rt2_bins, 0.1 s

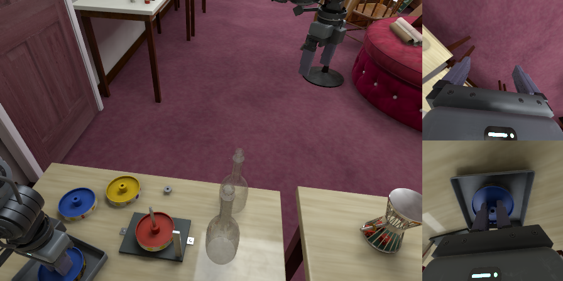R 434 -414 34, 1 0 -100, -83 -56 -1, 20. L 461 362 274, 0 0 -100, 0 100 0, 94. Base. Camera 811 -326 627, -55 48 -68, 64 77 3

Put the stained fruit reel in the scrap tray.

0 128 128 128 128 128 128 144 128 128 128 128 128 128 0 128 128 128
